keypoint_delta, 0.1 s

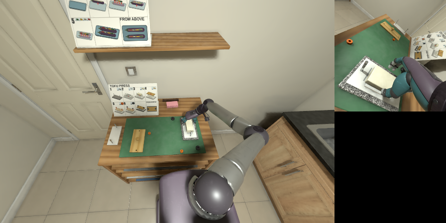R 178 834 558, 1 100 -1, -100 1 -5, 66, tips 15 6 125, 24 88 126, 6 87 125, -10 41 65, -22 40 58. Base. Camera 929, 0 77 63, 100 0 0

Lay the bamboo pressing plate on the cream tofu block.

R453478487504499499495499500t500499500i500501500m500500500r500500501l500499501
